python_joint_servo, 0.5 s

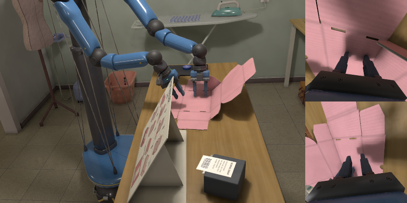R joints -15 19 81 8 -73 -104, 623 -38 68, 41 24 -88, -77 -42 -48, 28. L joints -7 38 44 12 -74 -55, 659 100 18, 12 -21 -97, 87 50 0, 44. Torso joints 770. Base. Camera 1396 -1093 749, -59 65 -48, 77 63 -10
right.servo_j([-0.266, 0.336, 1.406, 0.132, -1.267, -1.812])
right.gripper.move(0.028)
left.servo_j([-0.122, 0.662, 0.771, 0.204, -1.293, -0.965])
left.gripper.move(0.044)
torso.move(0.770)
base.move(0.000, 0.000, 0.000)

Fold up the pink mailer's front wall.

right.servo_j([-0.294, 0.526, 1.105, 0.043, -1.493, -1.802])
right.gripper.move(0.000)
left.servo_j([-0.122, 0.688, 0.659, 0.210, -1.214, -0.984])
torso.move(0.769)
